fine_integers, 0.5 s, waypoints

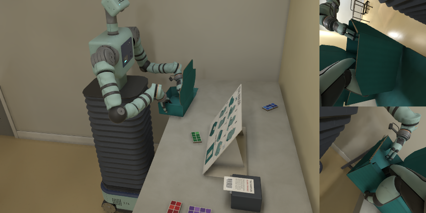R 319 -79 29, 17 -6 -98, 20 98 -3, 21, tips 14 29 102, 18 59 105, 4 65 105. L 389 144 18, 51 -3 -86, 3 100 -1, 0, tips 10 -34 103, 20 -44 104, 4 -45 104. Base. Camera 687 -1552 922, -24 84 -49, 97 23 -7
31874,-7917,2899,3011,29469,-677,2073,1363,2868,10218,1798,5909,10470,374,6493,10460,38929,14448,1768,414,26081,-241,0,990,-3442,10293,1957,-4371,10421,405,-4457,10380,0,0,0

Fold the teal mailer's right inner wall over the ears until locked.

33682,-7802,2302,2443,28567,-340,84,1394,3719,9978,1696,4952,10249,375,5892,10361,39008,14446,968,474,26148,-172,0,1571,-5720,9213,1614,-2969,9721,415,-3884,10114,0,1,-1
